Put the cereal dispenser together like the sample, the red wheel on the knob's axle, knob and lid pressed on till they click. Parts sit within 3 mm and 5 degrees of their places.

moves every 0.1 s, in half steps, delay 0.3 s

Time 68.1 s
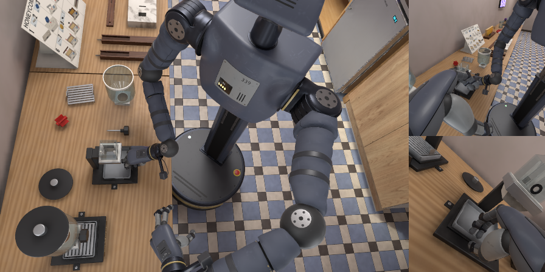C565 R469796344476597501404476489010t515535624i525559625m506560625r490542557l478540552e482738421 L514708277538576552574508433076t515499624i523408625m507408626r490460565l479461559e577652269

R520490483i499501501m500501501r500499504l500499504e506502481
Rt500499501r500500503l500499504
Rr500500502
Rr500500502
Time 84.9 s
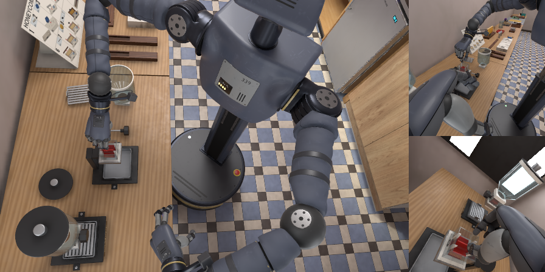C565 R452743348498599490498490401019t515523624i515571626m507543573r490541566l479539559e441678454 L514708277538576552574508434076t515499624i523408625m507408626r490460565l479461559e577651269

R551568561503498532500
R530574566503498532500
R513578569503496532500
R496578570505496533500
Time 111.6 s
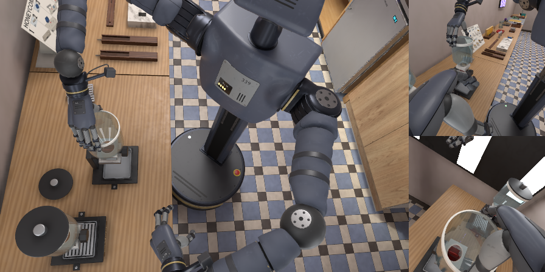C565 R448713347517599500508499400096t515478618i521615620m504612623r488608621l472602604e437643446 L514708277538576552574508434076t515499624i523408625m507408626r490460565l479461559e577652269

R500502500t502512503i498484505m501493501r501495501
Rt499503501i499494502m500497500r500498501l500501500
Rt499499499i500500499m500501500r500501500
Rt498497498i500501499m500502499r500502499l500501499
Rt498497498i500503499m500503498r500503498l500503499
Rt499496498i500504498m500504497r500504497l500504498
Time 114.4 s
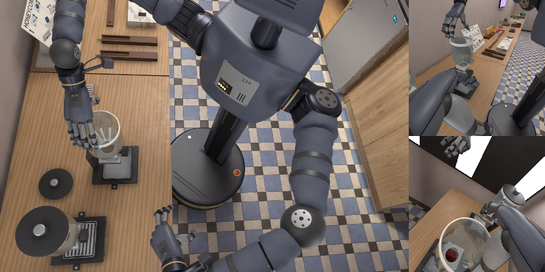C565 R448704347517599500508499400096t516474615i523618618m505621617r487596616l471608600e438642448 L514708277538576552574508433076t515499624i523408625m507408626r490460565l479461559e577652269

Rt498502501l501497483
Rm500499500
R495490503t498509502i500492501m500491500r500500499l500501497
R489472507t499513501i500488501m500488500r500500499
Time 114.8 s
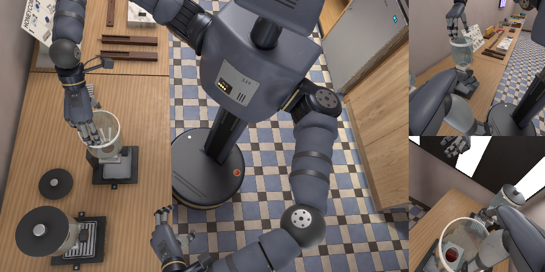C565 R448704347517599500508499400096t517487623i524606624m506607625r490540568l479538563e438642448 L514708277538576552574508434076t515499624i523408625m507408626r490460565l479461559e577652269

R468468517497506497500t500515501i500487500m500488500
R438484534493514496500t500511500i500489500m500488500
R418510544491520495500t500511500i500488500m500488500
R413536545487524496500t500511500i500488500m500488500
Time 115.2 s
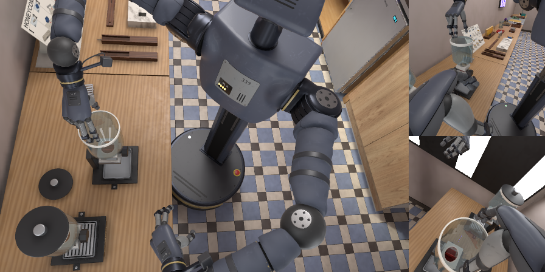C565 R446700347517599500508498400083t515498625i524595626m506597625r490540566l478539560e439645451 L514708277538576552574508434076t515499624i523408625m507408626r490460565l479461559e577652269

R416558535485526495500t500504500i500499500m500499500
R424570525482526497500t501515499i499494500m500494499r500501498l501500498e529592528
R431578515482526497500t500503500i500497500m500496500r500501500l501500500
R438584506484528499500t500504500m500496500
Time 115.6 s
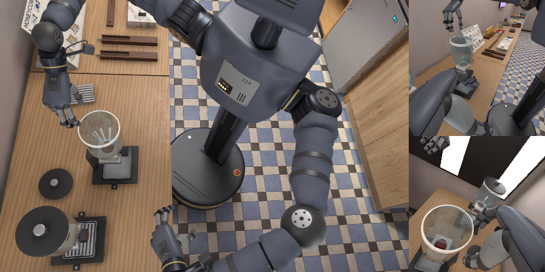C565 R430704356520597488492489401054t515512625i524581625m506582625r490540566l478539560e444668462 L514708277538576552574508434076t515499624i523408625m507408626r490460565l479461559e577652269

R442586497485528500500t500496500m500499500r500500501
R447590488488528498500t500497500
R450590479492530498500
R455592470499530498500
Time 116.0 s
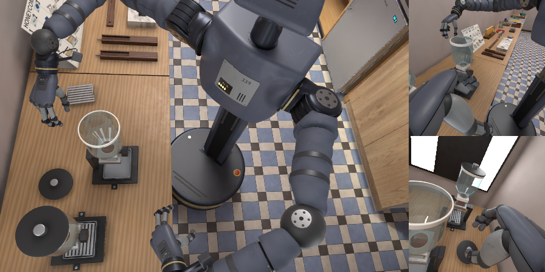C565 R415721358518594472472478407046t515518625i524578625m506579625r490541566l479539560e448680464 L514708277538576552574508434076t515499624i523408625m507408626r490460565l479461559e577652269

R462590461503530497500e495564455
R468588455506532493500e500578444
R469586449509532490500
R471584445512532489500
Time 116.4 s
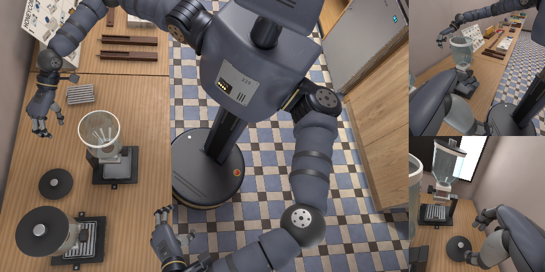C565 R404741353514593465453475415048t515515625i524578625m506579625r490541566l479539560e446690457 L514708277538576552574508433076t515499624i523408625m507408626r490460565l479461559e577652269

R474584440512532489500
R475582438512530489500
R477582437512524489500
R481582438512516489500
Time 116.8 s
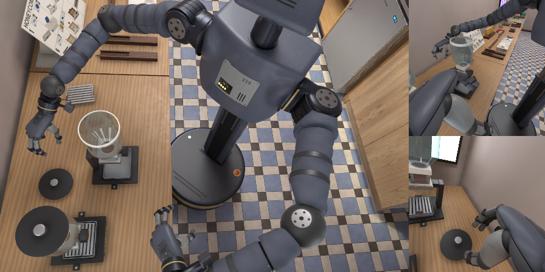C565 R398759342514594469433486427048t515515625i524578625m506579625r490541566l479539560e448707440 L514708277538577552574508433076t515499624i523408625m507408626r490460565l479461559e577651269

R485578445509508492500
R489568459506504495500
R493556473
R496540486
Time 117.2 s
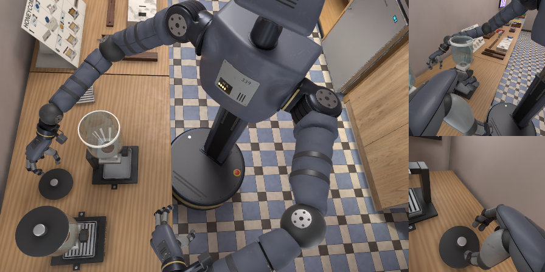C565 R394777329518595474423498437048t515515625i524578625m506579625r490541566l479539560e450716418 L514708277538576552574508433076t515499624i523408625m507408626r490460565l479461559e577651269

R497524495
hold
hold
hold
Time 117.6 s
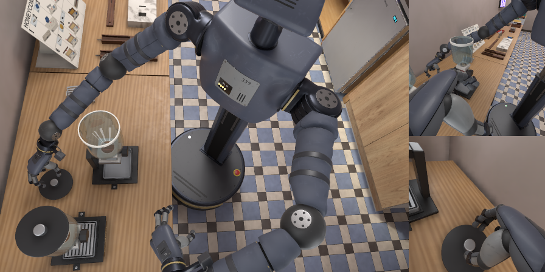C565 R393789324519595475422500437048t515515625i524578625m506579625r490541566l479539560e451717408 L514708277538576552574508433076t515499624i523408625m507408626r490460565l479461559e577652269

R500500500
R500502500
R498516499501502498500
R498532501
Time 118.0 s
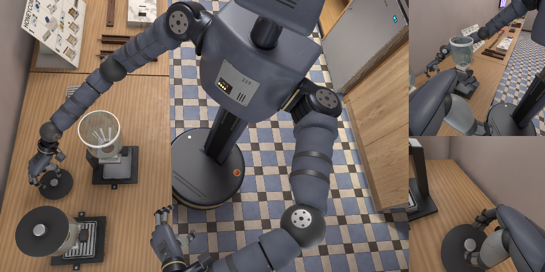C565 R393789323519595475422500438048t515515625i524578625m506579625r490541566l479539560e452717408 L514708277538576552574508434076t515499624i523408625m507408626r490460565l479461559e577652269

R498542499
R498546499
R498536499
R500526500
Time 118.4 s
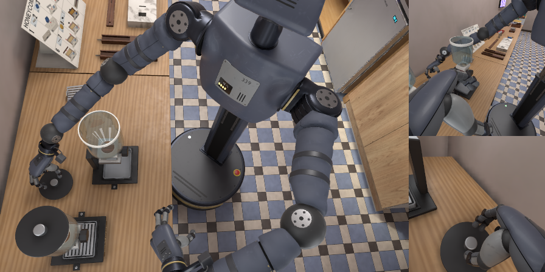C565 R393795324520595476421501438048t515515625i524578625m506579625r490541566l479539560e453718403 L514708277538576552574508433076t515499624i523408625m507408626r490460565l479461559e577652269

R500512500
R502506501
hold
Rm500500501
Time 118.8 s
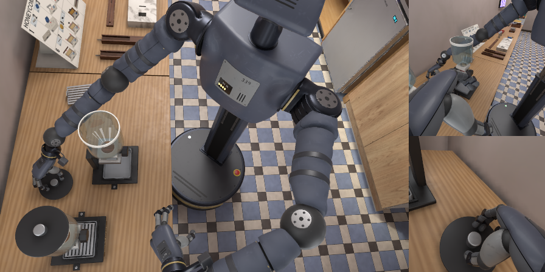C565 R392801323520595475421500438048t515515625i524578625m506578625r490541566l479539560e454718396 L514708277538576552574508433076t515499624i523408625m507408626r490460565l479461559e577652269

Rt500505500i500496500m500497501
Rt500512500i500488500m500489501
Rt500512500i500488500m500488500
Rt500512500i500487500m500488500
Rt500498500i500489500m500487500
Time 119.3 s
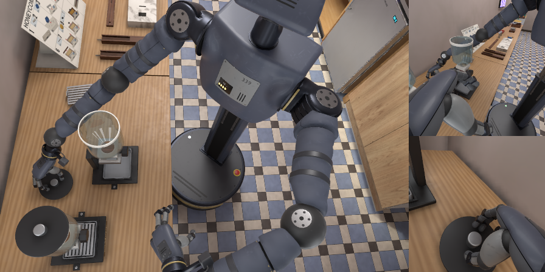C565 R392801323519595475421500438044t515518625i524575626m506578625r490541566l479539560e454718396 L514708277538576552574508433076t515499624i523408625m507408626r490460565l479461559e577652269

Rt500497499i500494500m500489500
Ri499499499m500494500
Rt501511498i499495499m500499499
R503504503t502527494i498489497m499494497r500500497l500500498 L500500500
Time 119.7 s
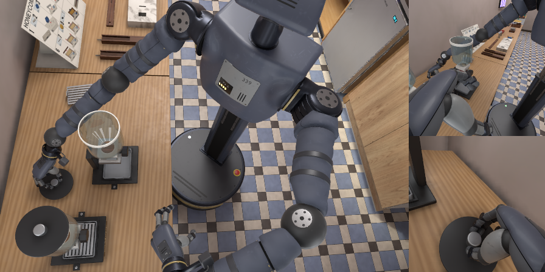C565 R392800323519595475421500438024t515523625i524561626m507563626r490541566l479539560e454718396 L514708277538576552574508433076t515499624i523408625m507408626r490460565l479461559e577652269

Rt503537488i497483494m499488494l500500497
Rt504538486i496481492m499485493r500500497
Rt504537485i496479491m499484492r500500497l501500497
R500500500m499485493r500500497
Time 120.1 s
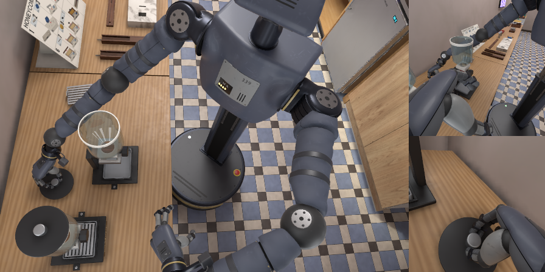C565 R392801323519595475421500438021t515524625i524560626m506560625r490541565l479539559e454718396 L514708277538576552574508434076t515499624i523408625m507408626r490460565l479461559e577652269

R499484502r500500497l501501498
R500468500t504534488i496480492m499486494r500500497l500500498
R500462500t504527491i496484493m499489495l500500498
R500468500500500500500t504529490i496483493m499488494r500501497l500500498
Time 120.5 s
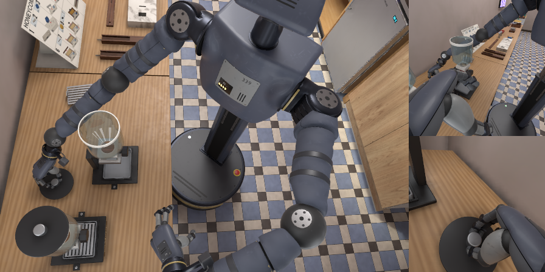C565 R393800323520595476421500438019t514525624i524559626m507560625r490540561l479539555e454718398 L514708277538576552574508434076t515499624i523408625m507408626r490460565l479461559e577652269

R501482502t505532488i496481492m499486493l500501498
Rt505535486i496479491m499485493
R500498500t505537485i496478490m499484492r499501499l500501499
Rl500501499
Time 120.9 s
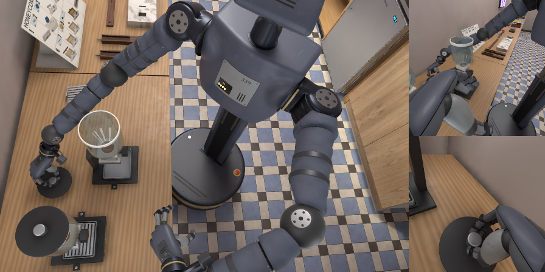C565 R392794324519595476421500438020t514525625i524560626m506560625r490541558l479540553e453718404 L514708277538576552574508433076t515499624i523408625m507408626r490460565l479461559e577652269

Rr500501499
R500498500
R500486500t508537485i490483492r500501499
R502466499
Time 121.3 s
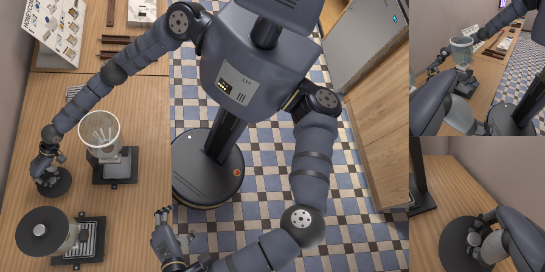C565 R392794324520595476421501438018t513526624i530556625m507560625r490542556l478541551e453718404 L514708277538576552574508434076t515499624i523408625m507408626r490460565l479461559e577652269

R504442499
R509416497500498500500t508537485i493479490e477480548
R512398495502496501500
R516394494502492501500
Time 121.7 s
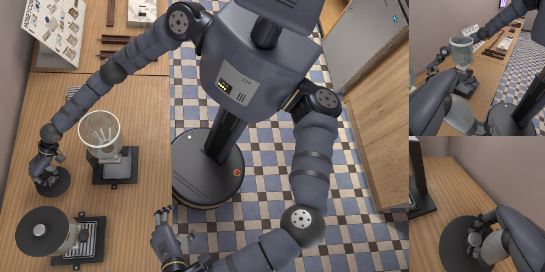C565 R393789323520595476421500438019t515526624i526558626m507560625r490543556l478542551e451717409 L514708277538576552574508434076t515499624i523408625m507408626r490460565l479461559e577652269

R521394494502490501500
R523394492502488501500
R526394491502488501500
R528396490500488500500i490478490m498485493
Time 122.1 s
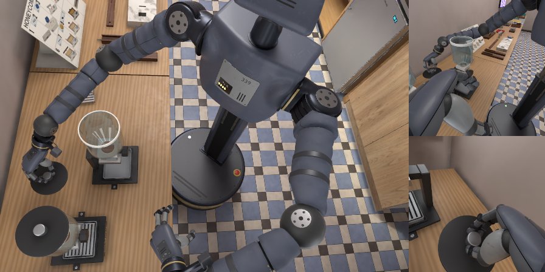C565 R395771323519595477423500436018t516526625i529557625m507560625r490543556l478542551e447713416 L514708277538576552574508434076t515499624i523408625m507408626r490460565l479461559e577652269

R530398490500488500500
R532398491502488501500
R536398492502486501500
R540398491502486501500
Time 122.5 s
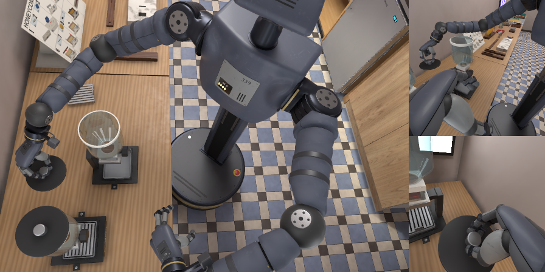C565 R401746321520596480429500429018t516526625i527558626m506560625r490543556l478542551e442705421 L514708277538576552574508434076t515499624i523408625m507408626r490460565l479461559e577652269

R543400494502488499500
R547402497501488498500
R551406503500488500500
R557410507500488500500
